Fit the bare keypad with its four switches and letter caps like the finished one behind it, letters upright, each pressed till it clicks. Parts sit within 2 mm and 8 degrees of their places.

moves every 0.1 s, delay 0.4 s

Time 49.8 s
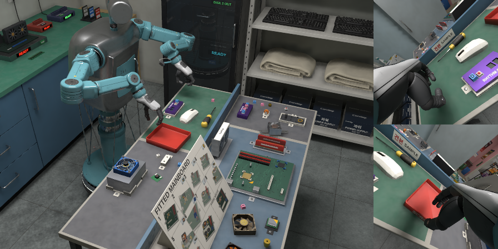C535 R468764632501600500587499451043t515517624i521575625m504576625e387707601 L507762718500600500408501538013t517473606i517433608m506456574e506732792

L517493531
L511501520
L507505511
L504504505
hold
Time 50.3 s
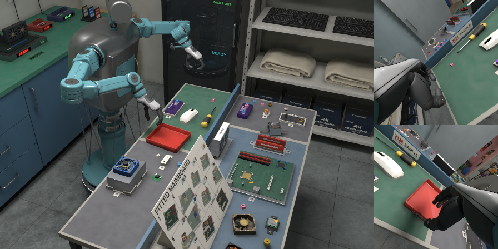C535 R468764632501600500587499451045t515517624i521577625m504577625e387707601 L520752742500600500408500539013t517473606i517433608m506456574e500722822

L500501500
hold
hold
hold
hold
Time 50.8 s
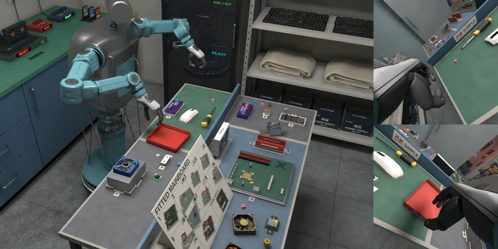C535 R468764632501600500587499451045t515517624i521577625m504577625e387707601 L523753747500600500408500539013t517473606i517433608m506456574e497721828

R501501502502501500500
R502501506505502500500
R503501510509503500500
R504501514512504500500
R505500519516505500500
R507498523520507500500
R508495527523508500500
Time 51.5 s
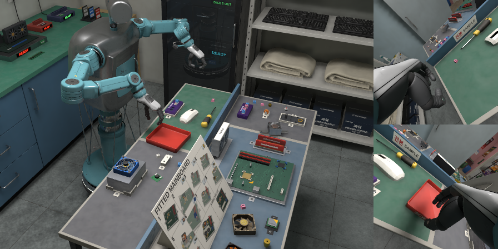C535 R469764634501600505586502450045t515517624i521577625m504577625e388707601 L522753747500600500408500539013t517473606i517433608m506456574e497721828

R510492530526510500500
R512488533530512501500
R514482534534514502500e508498501
R517476535537516503500
R520469535540518505500
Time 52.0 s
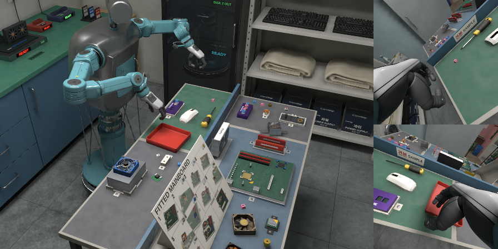C535 R472763647503592539580521444045t515517624i521577625m504577625e390707601 L522753747500600500408500539013t517473606i517433608m506456574e497721828

R522462533543519506500
R525455528545520507500
R528449521548522510500
R531444514551522512500e510502501
R533441505553522514500e511501502
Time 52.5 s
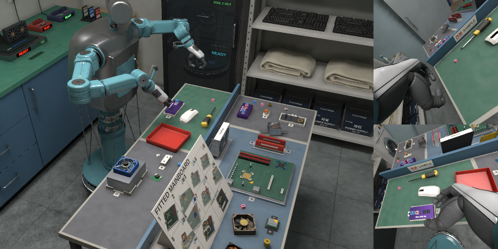C535 R482749668517549585560563451045t515517624i521577625m504577625e395707602 L522753747500600500408500539013t517473606i517433608m506456574e497722828

R535440494555522516500e511503502
R536442483558522518500e510505502
R536447473560521519500e510506502
R535454464561519520500
R534464457562517521500
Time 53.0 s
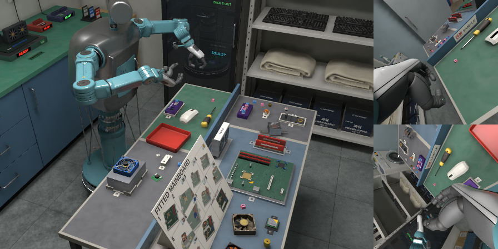C535 R499716676552474581532594510045t515517624i521577625m504577625e401709602 L522753747500600500408500539013t517473606i517433608m506456574e497722828

R532474452563516522500
R529486450563515522500
R525497451563513522500
R522508455563512522500e509508503
R518516460562511521500e510510504
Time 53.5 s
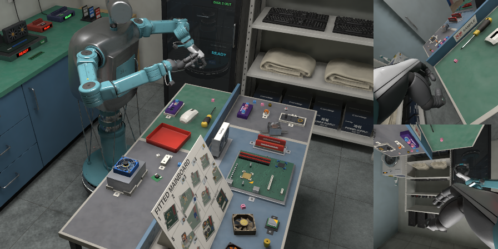C535 R518692658584448513520553582045t515517624i521577625m504577625e407712604 L522753747500600500408500539013t517473606i517433608m506456574e497722828

R514523468561510521500e510510504
R509527476559509521500e509508504
R506531484556509520500
R503531491553508520500
R500531497550507520500
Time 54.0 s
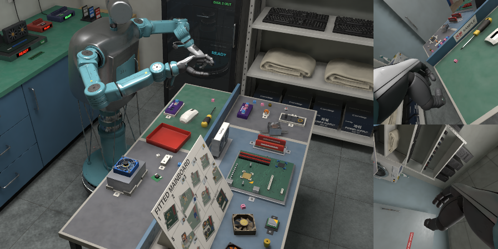C535 R532696629590517460543451576045t515517624i521577625m504577625e412715606 L522753747500600500408500539013t517473606i517433608m506456574e497722828

R497528503546506519500
R495526508542506518500
R493522510539505517500e505509503
R492518512535504516500
R492515513531502515500
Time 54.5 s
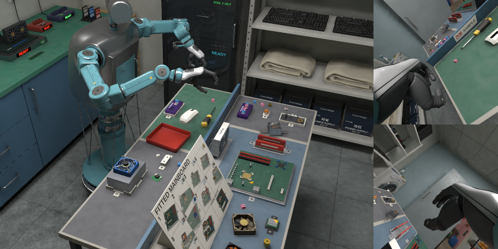C535 R533714625567574498574433502045t515517624i521577625m504577625e416718608 L522753747500600500408500539013t517473606i517433608m506456574e497721828

R492510513526502514500
R493508512522501512500
R494506510518501510500
R495504509515501508500
R495502507511500506500
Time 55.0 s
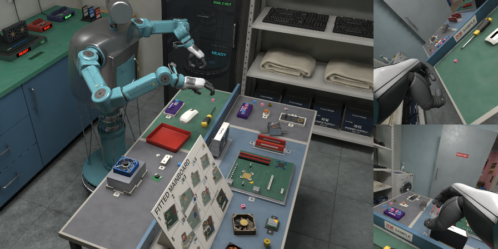C535 R528725632544577546588472462045t515517624i521577625m504577625e419722609 L522753747500600500408500539013t517473606i517433608m506456574e497722828

R497501504507500504500
R499501501503500502500
hold
hold
hold
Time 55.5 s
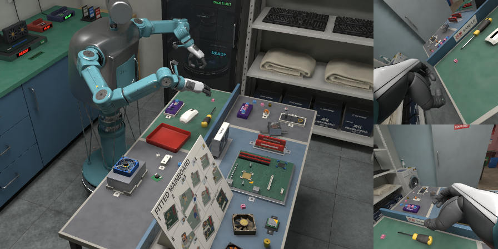C535 R525727638533568565590497457045t515517624i521577625m504577625e420723610 L522753747500600500408500539013t517473606i517433608m506456574e497722828

R500506500501500500500
R499515501502500499500
R499530502505500498500
R499542502507500497500
R499549502507500496500
R500551503506500497500
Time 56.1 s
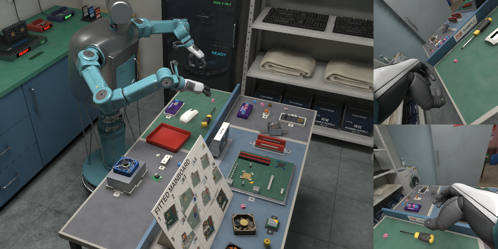C535 R525728638532566568590500457045t515517624i521577625m504577625e420724610 L522753747500600500408500539013t517473606i517433608m506456574e497722828

R501551504504500498500
R502549504503500498500
R502542503
R502534502
R502524501
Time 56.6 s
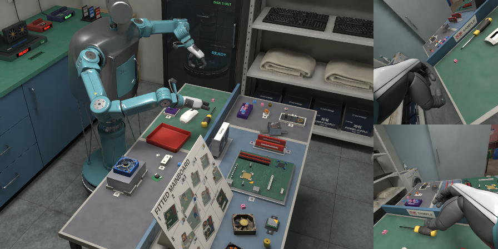C535 R524749640535557574590500457045t515517624i521577625m504577625e414737611 L522753747500600500408500539013t517473606i517433608m506456574e497722828

R501515501
R501507500
hold
R500500500
hold
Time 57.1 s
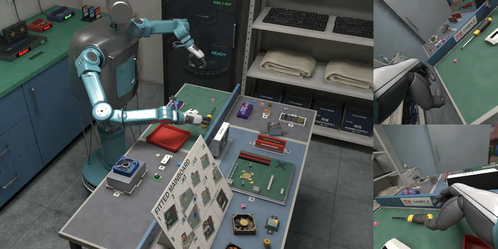C535 R525768641536554576590500457045t515517624i521577625m504577625e414747616 L522753747500600500408500539013t517473606i517433608m506456574e497722828

hold
hold
R502503502
R503506506
R506511511
